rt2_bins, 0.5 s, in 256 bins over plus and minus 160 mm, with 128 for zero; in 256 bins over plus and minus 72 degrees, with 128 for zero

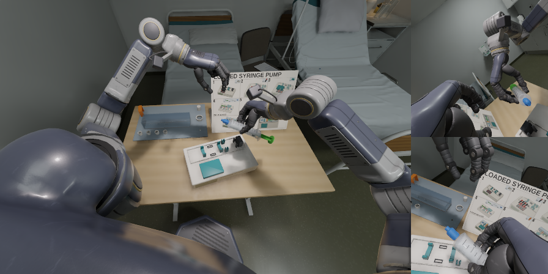R 449 64 1103, -24 25 -94, 88 47 -10, 25, tips 16 26 124, 20 66 125, 4 65 125, -12 63 122, -28 62 109. L 497 187 1192, 12 -41 -91, -29 86 -42, 32, tips 15 -23 124, 24 -70 125, 6 -70 125, -10 -40 66, -21 -39 60. Base. Head 26 54. Camera 100 33 1494, 52 26 -81, 44 -90 0

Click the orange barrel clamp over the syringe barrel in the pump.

0 100 193 55 98 109 160 228 127 127 129 128 128 128 128 128 128 128 128 128 128 128 128 132 138 124 135 129 130 168 128 128 128 128 128 128 128 128 128 128 128 128 128 128 128 128 128 128 128 128
